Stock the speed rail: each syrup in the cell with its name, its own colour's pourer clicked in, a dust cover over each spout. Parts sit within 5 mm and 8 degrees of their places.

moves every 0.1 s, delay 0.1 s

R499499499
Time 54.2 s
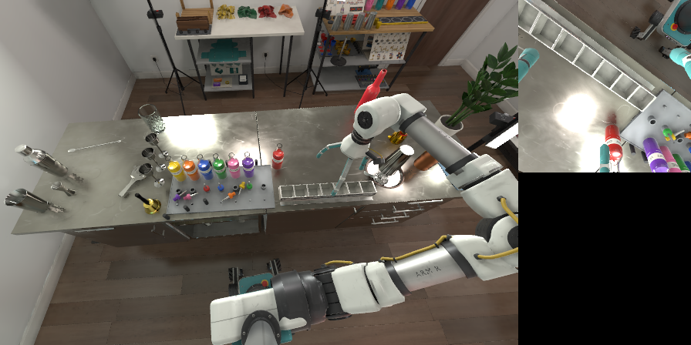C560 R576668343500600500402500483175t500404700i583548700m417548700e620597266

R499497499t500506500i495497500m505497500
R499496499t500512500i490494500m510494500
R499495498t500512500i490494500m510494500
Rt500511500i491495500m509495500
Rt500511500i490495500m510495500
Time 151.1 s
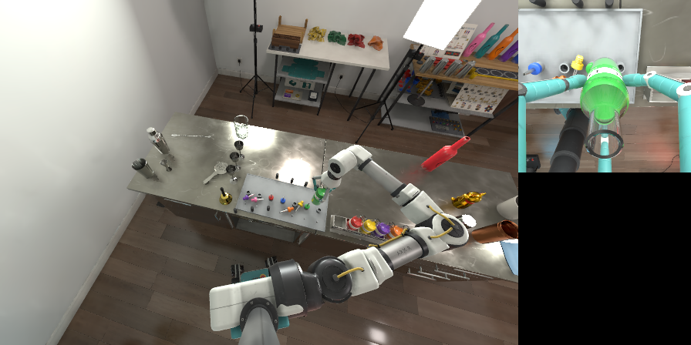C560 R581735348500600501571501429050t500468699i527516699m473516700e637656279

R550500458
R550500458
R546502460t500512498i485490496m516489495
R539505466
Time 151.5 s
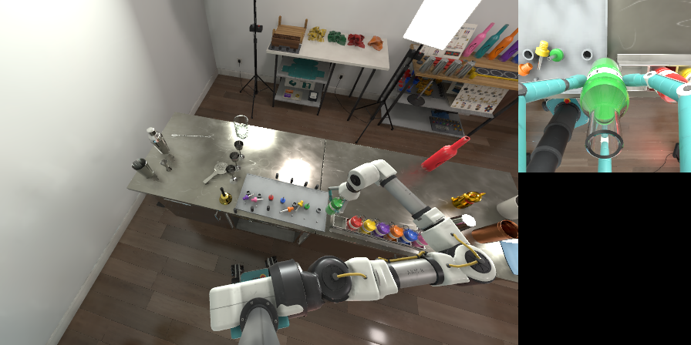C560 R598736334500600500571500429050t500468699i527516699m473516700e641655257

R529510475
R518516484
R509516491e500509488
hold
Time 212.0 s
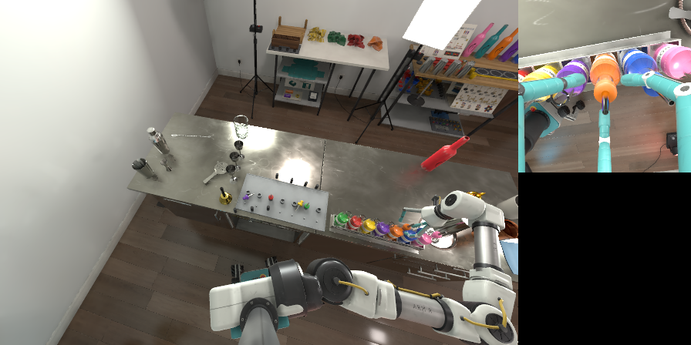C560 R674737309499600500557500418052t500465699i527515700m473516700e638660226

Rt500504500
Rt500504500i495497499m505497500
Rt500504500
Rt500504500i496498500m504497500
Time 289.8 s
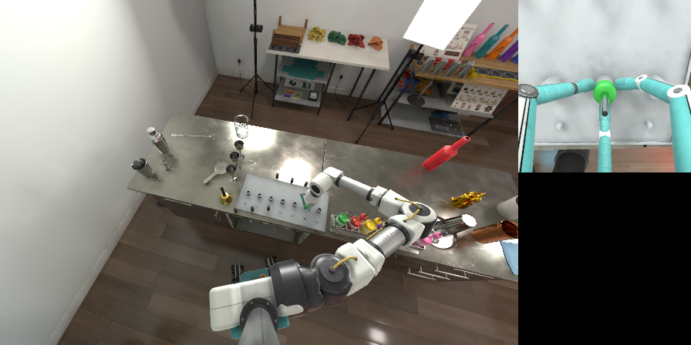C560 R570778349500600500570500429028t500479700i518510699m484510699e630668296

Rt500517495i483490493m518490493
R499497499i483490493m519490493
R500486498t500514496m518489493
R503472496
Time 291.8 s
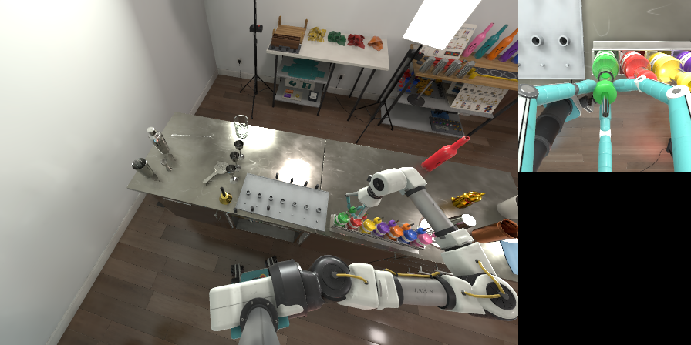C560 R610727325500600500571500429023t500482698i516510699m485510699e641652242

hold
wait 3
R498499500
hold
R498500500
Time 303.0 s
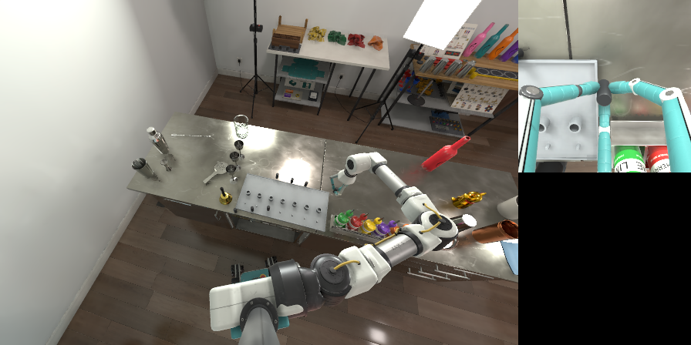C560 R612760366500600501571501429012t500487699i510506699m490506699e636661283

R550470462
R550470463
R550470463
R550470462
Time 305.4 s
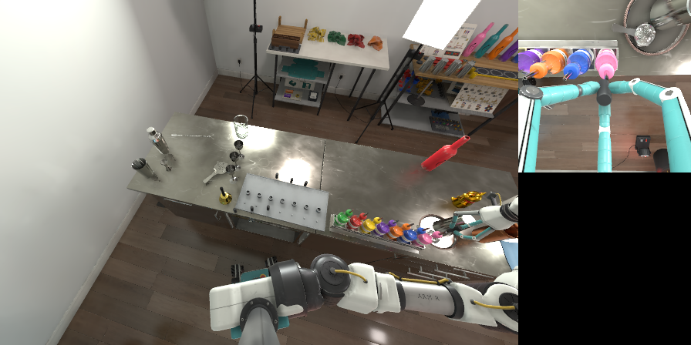C560 R705713300499600500571501429012t500486699i510506699m490506699e639645237

Ri488490494
hold
hold
hold
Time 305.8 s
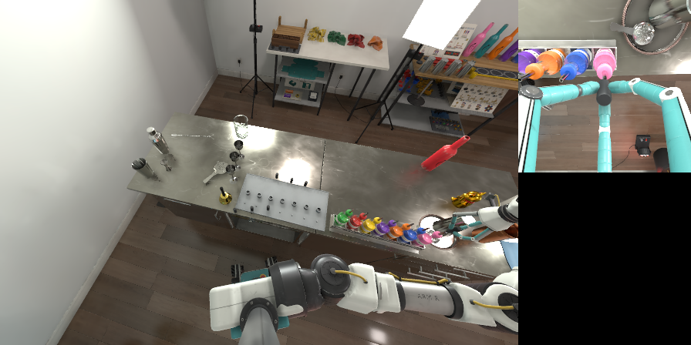C560 R706714299500600500570500429012t500486699i510506699m490506699e639646237

hold
R497499501
hold
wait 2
R499504500
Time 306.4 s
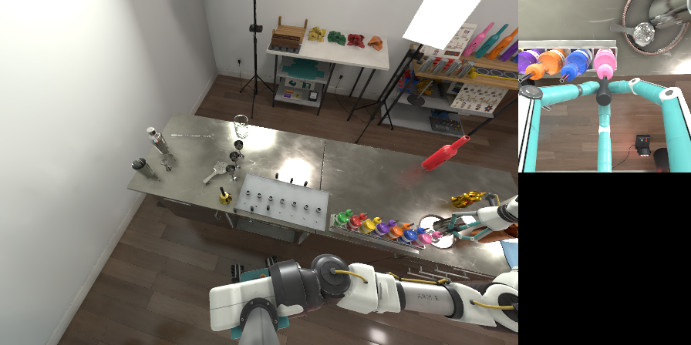C560 R705714300500600500570500429012t500486699i510506699m490506699e639646237

R499509499
R499512499501500499500
R499513499
R498512499
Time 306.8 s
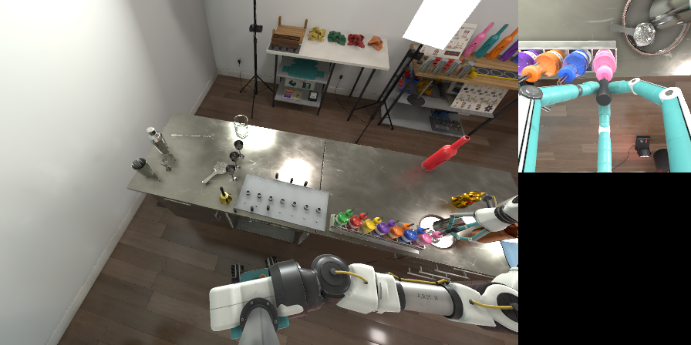C560 R706717299500600500570500429012t500486699i510506699m490506699e639646236

R498513499500500500500
R498518500
R498523500
R498523500
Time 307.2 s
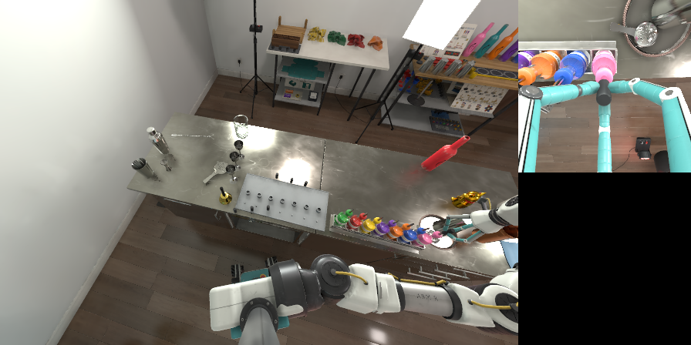C560 R706723299501600500570500429012t500486699i510506699m490506699e639648236

R498519500
R498511500
hold
hold
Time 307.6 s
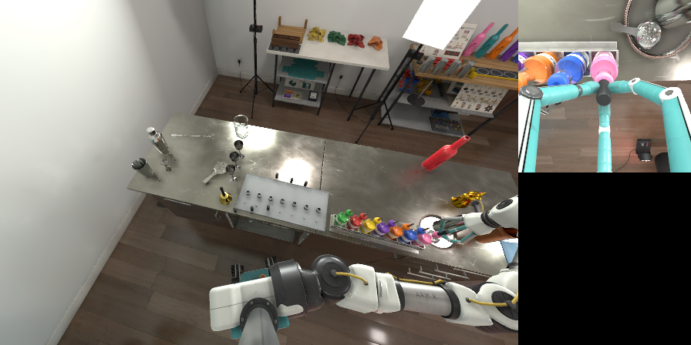C560 R706729299501600500570500429012t500486699i510506699m490506699e639649236

hold
R498499499t500505499i494495498m506496498
R498497499t500500501i499500500m500500501
R498496500t500499500i501500500m499501500
R498494500t500499500i501501500m499501500
R498489500t500498499i502501499m498501499
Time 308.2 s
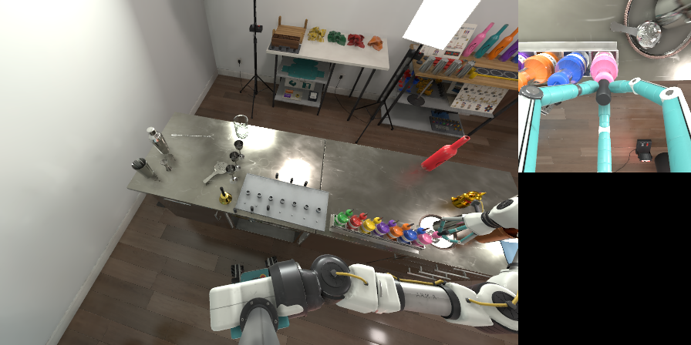C560 R706729299501600500570500429015t500485700i512506699m488506700e640649236

R497480500t500497500i502501500m498501500
R494467502t500492500i508505500m492505500e501497507
R489457505
R481458512i506504500m494504500
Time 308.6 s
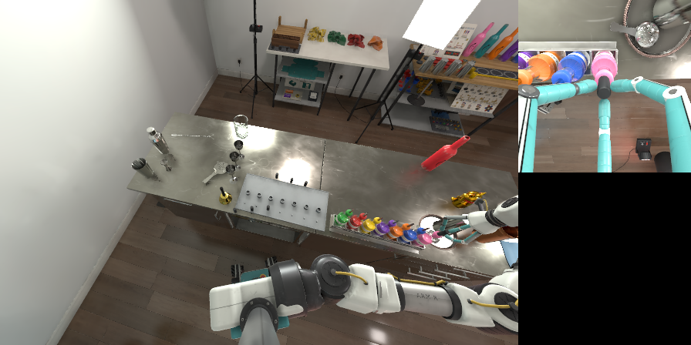C560 R705723299501600500570500429023t500480699i515508699m485508699e639648236

R472467518
R460484525
R451500531
R445513534
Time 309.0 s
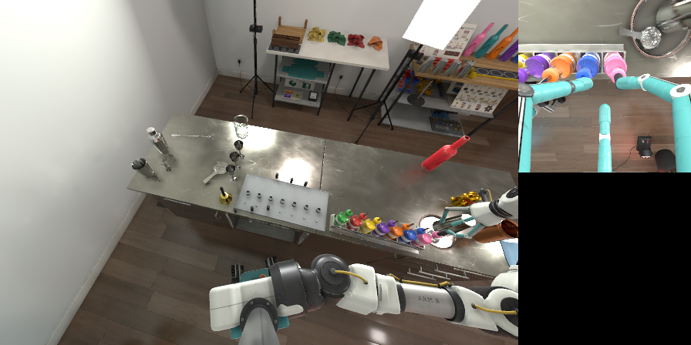C560 R698712305501600501570500429035t500476699i521512699m479512699e639645234

R443520536e502508508
R443523537e503509513
R443524537e504509518
R443524537e504508521
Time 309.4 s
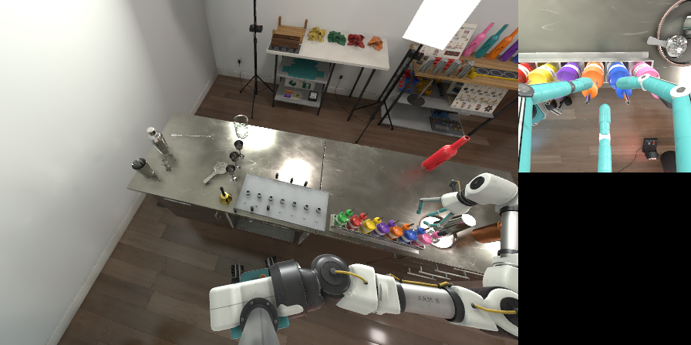C560 R680718316501600500570499429035t500476699i521512699m479512699e639645235

R442524536e504509523
R442524536
R442525536
R443525536
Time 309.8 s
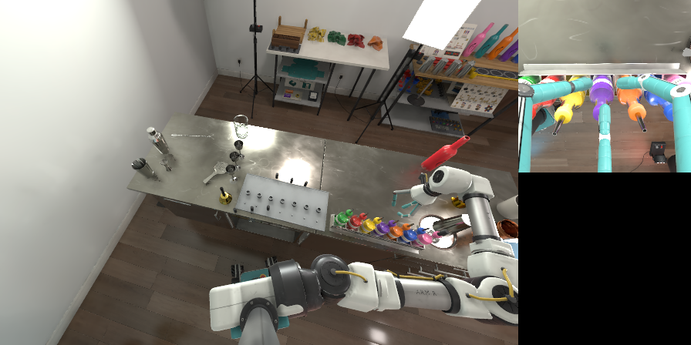C560 R661727329501600500570499429035t500476699i521512699m479512699e640648241

R443525536500499501500
R443524536
R443524536
R443524535
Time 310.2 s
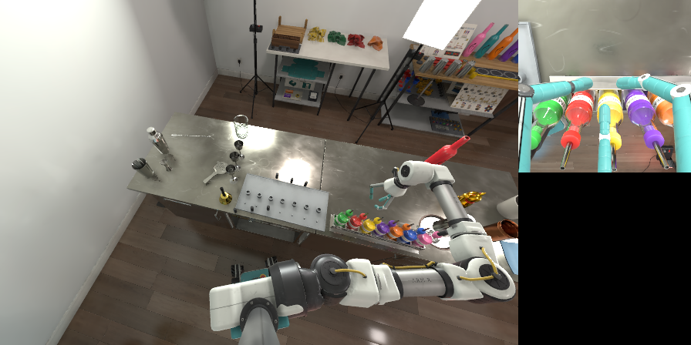C560 R642735341501600500571500429035t500476699i521512699m479512699e641650252

R443524535
R443524535
R443524535
R443524535
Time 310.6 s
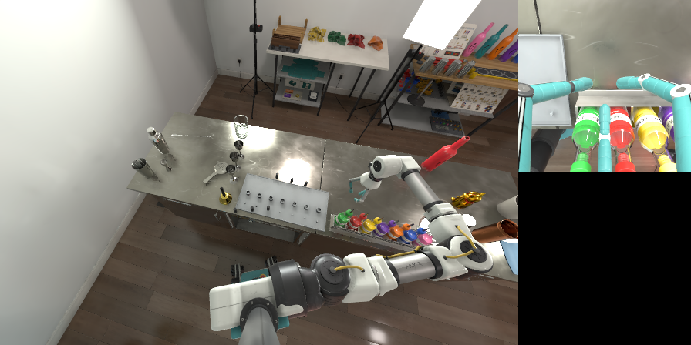C560 R624744353500600500571500429035t500476699i521512699m479512699e640654267

R443524536
R443524535
R443524535
R443524535e476517550
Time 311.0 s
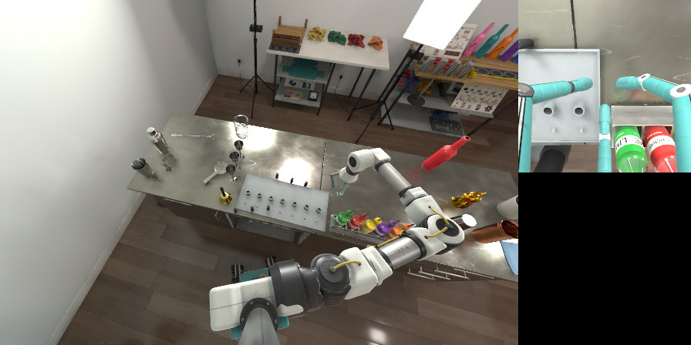C560 R605753366500600500571500429035t500476699i521512699m479512699e635661284

R444524535
R444524535
R446523533
R453520528
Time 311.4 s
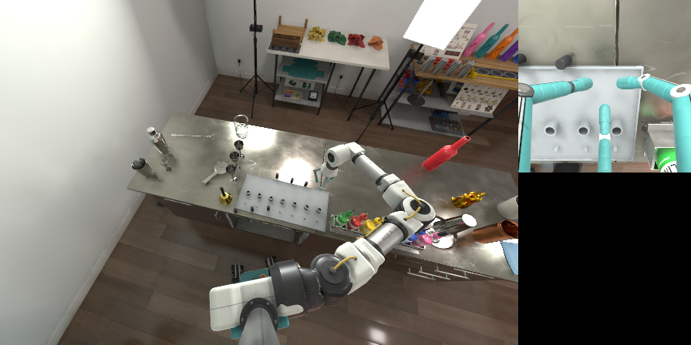C560 R587761378500600500571500429035t500476699i521512699m479512699e627667301

R463515521
R477508512
hold
hold
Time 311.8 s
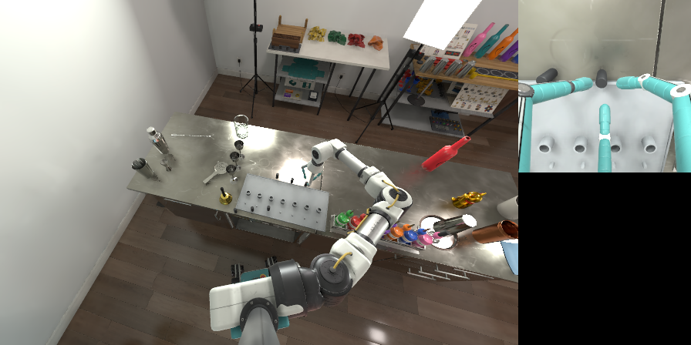C560 R574768386500600499571500429035t500476699i521512699m479512699e618671312

hold
hold
hold
R500499498
hold
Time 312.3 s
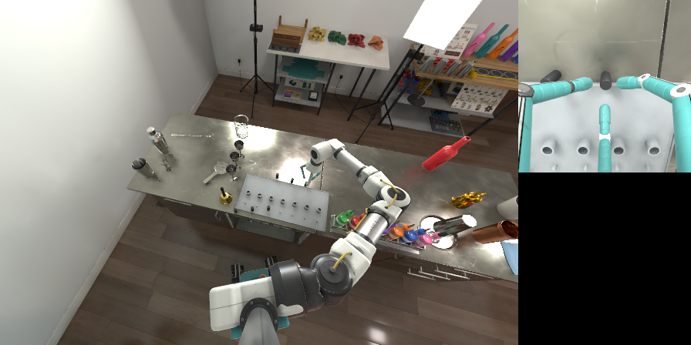C560 R573768387500600500571500429035t500476699i521512699m479512699e618672313

hold
R500498498
hold
hold
hold
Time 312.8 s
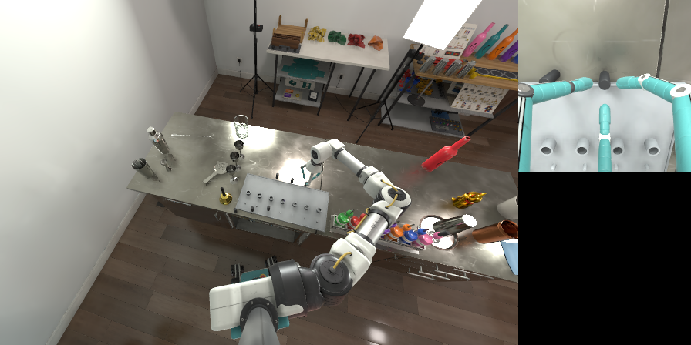C560 R573768386500600500571500429035t500476699i521512699m479512699e618672312

R499508499
R499517499
R499525498
R499526498
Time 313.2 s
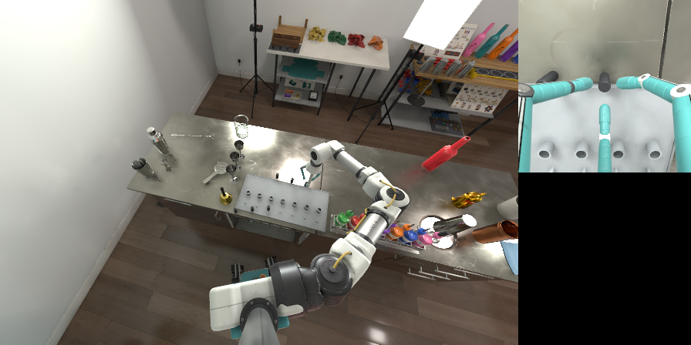C560 R573771386500600500571500429035t500476699i521512699m479512699e617672313

R499523498
R499518498
R499511498
hold
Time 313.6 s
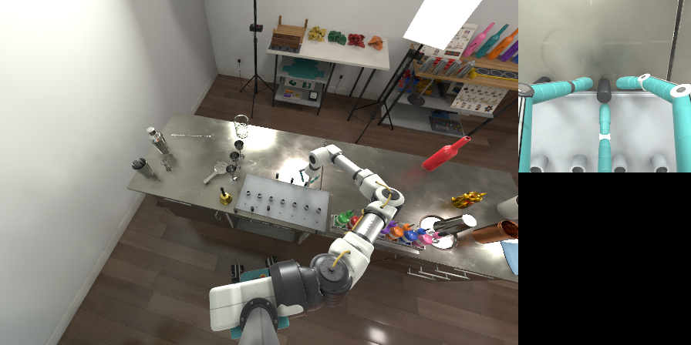C560 R573779386500600500571500429035t500476699i521512699m479512699e616676313

R499500499
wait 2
Rt500504500i496498500m504498500
hold
Rt500504500i496498500m503498500
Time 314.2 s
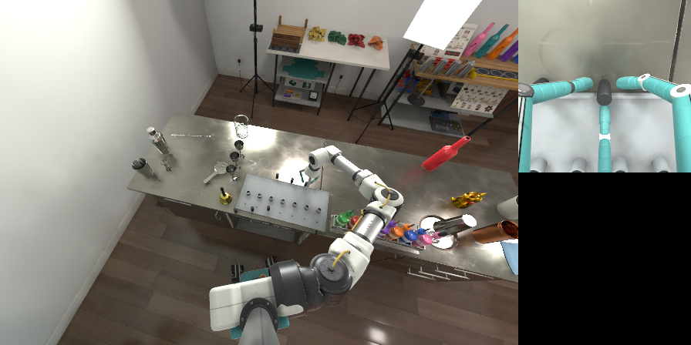C560 R573780386500600500571500429034t500477699i520512699m480512699e616676313

Rt500504500i496498500m503498500
Rt500504500i496498500m503498500
Rt500504500i497498500m503498500
Rt500504500i497498500m503498500
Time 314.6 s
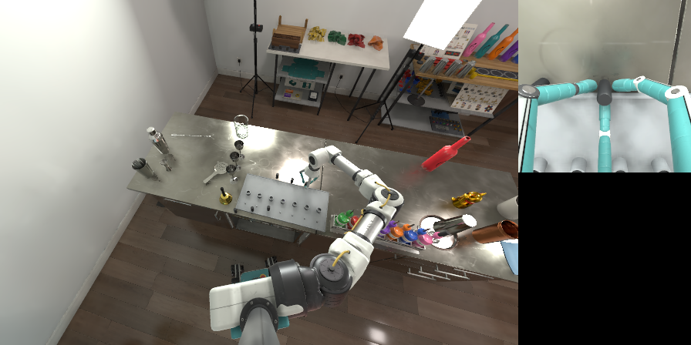C560 R573780386500600500571500429022t500483699i515509699m485509699e616676313

Rt500504500i497498500m503498500
Rt500504500i497498500m503498500
Rt500499500i501500500m504498500
Rt500502499i497498499m503498499
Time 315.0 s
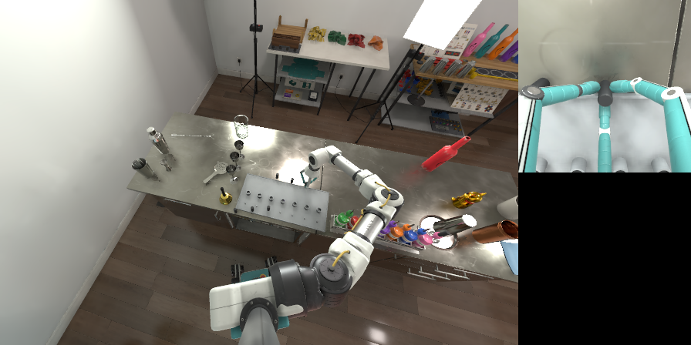C560 R573780386500600500571500429015t500487699i512507700m487507699e616676313

Rt500507498i491495497m508495497
Rt500510497i487493495m510494496
Rt500507498i490494497m508496497
R499492498i491494496
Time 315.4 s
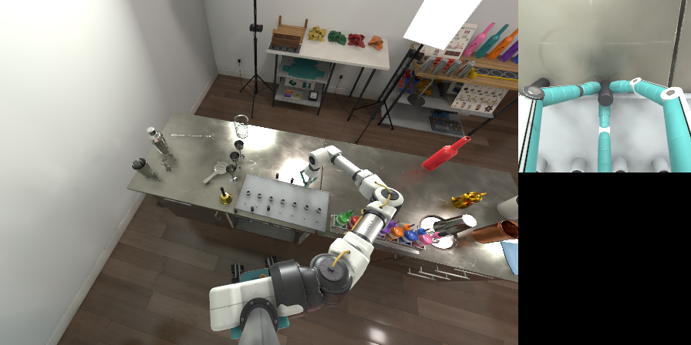C560 R573780386500600500571500429013t500488699i511507699m489506699e616676313

R500481498
R506466494i490493496m509496496
R514455488
R526452479t500507497
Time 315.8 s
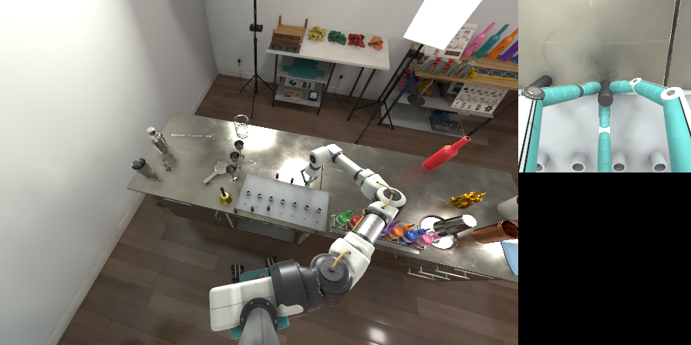C560 R574775386500600500571500429013t500488699i511507699m489506699e617674312

R537457471m509495497
R545463466i489493496m510495497
R550469463
R551471462t500508498m510495496
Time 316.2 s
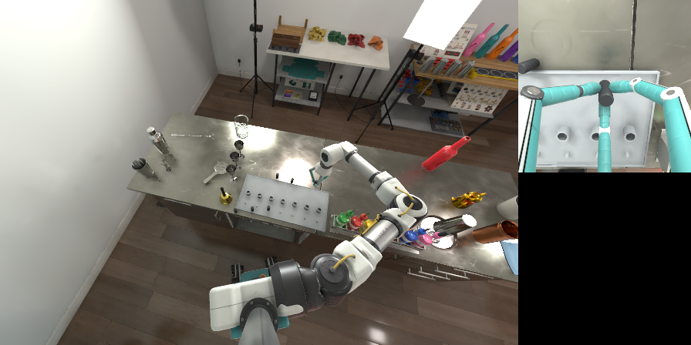C560 R585761378500600501571500429013t500488698i511507699m489506699e627667301

R551472461i488493495m511495496
R551472461
R551472461i487492495
R551472461
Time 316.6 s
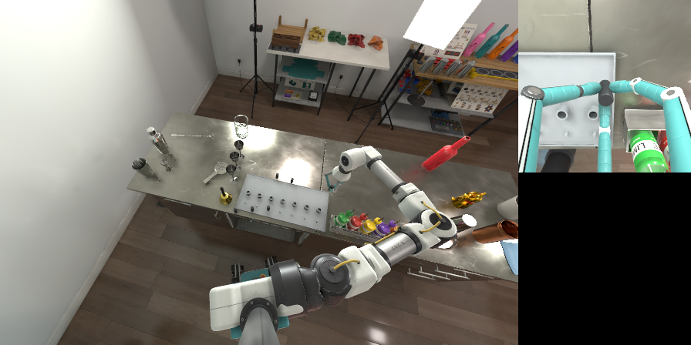C560 R602752366500600501571501429012t500488699i511507699m489506699e636661284

R551472461t500509497m512494495
R551473461
R551473461i486492494e508488452
R552473461
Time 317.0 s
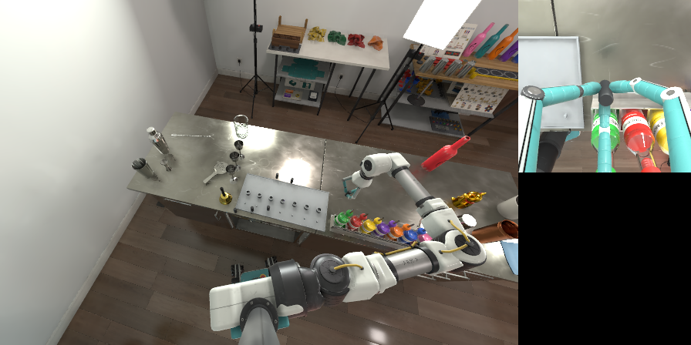C560 R620743353500600501571500429012t500488699i511507699m489506699e640654267

R552472462
R552473461
R551472461
R551472461
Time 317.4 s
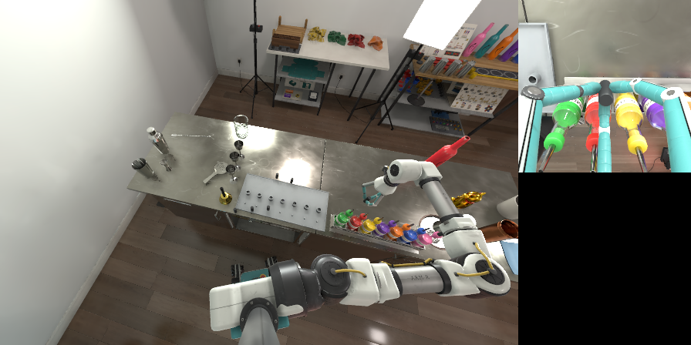C560 R637734341500600501571501429012t500488699i511507699m489506699e641651251

R551472461
R551473461i487491494m512496495e497496473
R551473461
R551472462
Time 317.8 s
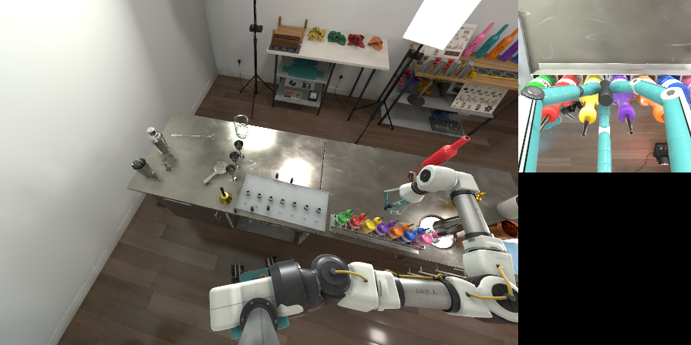C560 R655726328500600500571500429012t500488699i511507699m489506698e640647239

R551472462
R551473462
R550473462e498496492
R546477466e499498497
